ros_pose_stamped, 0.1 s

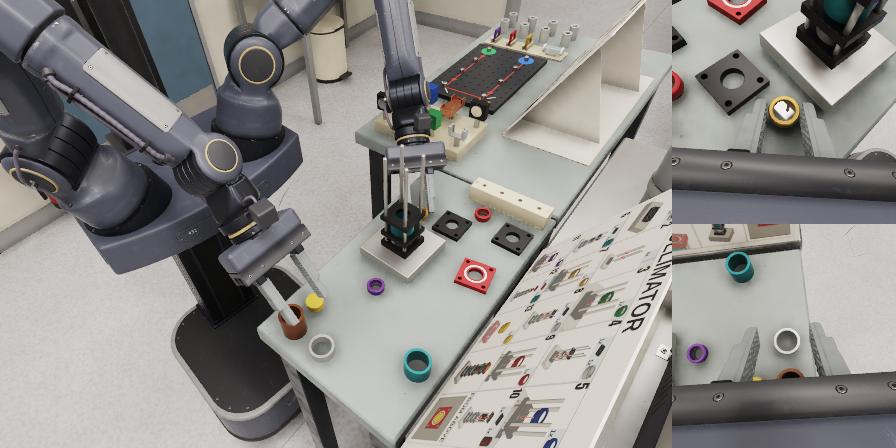R 514 -56 118, 63 5 -77, 9 -100 0, 47. L 445 270 19, 59 -50 -64, -64 -76 0, 31. Base. Camera 834 -220 630, -56 41 -72, 67 74 -9
right_pose: {position: {x: 0.5142, y: -0.0558, z: 0.1180}, orientation: {x: -0.941, y: -0.040, z: -0.335, w: 0.014}}
right_gripper: {position: 0.0470}
left_pose: {position: {x: 0.4447, y: 0.2703, z: 0.0192}, orientation: {x: 0.851, y: -0.310, z: 0.398, w: 0.146}}
left_gripper: {position: 0.0312}
base: {forward: 0.0000, left: 0.0000, turn_left: 0.000}

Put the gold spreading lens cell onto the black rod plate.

right_pose: {position: {x: 0.5144, y: -0.0559, z: 0.1180}, orientation: {x: -0.941, y: -0.040, z: -0.335, w: 0.014}}
left_pose: {position: {x: 0.4449, y: 0.2698, z: 0.0193}, orientation: {x: 0.851, y: -0.310, z: 0.398, w: 0.147}}
left_gripper: {position: 0.0000}
base: {forward: -0.0001, left: 0.0001, turn_left: 0.000}
